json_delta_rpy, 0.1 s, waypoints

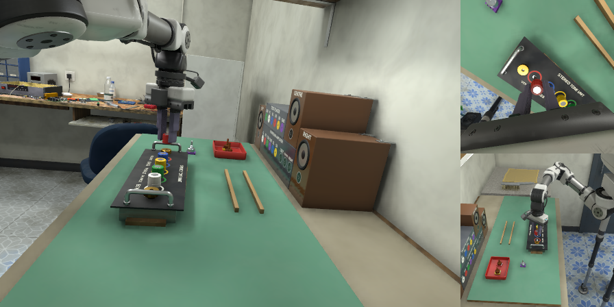R 633 65 106, 0 -1 -100, 70 -71 1, 23. Base. Camera 579 -616 272, 29 92 -27, 95 -27 12

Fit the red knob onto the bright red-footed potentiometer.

{"arm": {"position": {"x": -6.0, "y": 1.6, "z": 2.1}, "rotation": {"roll": 0.5, "pitch": 0.2, "yaw": 0.0}, "grip": 0.00}, "base": {"forward": -0.5, "left": -0.1, "turn_left": 0.0}}
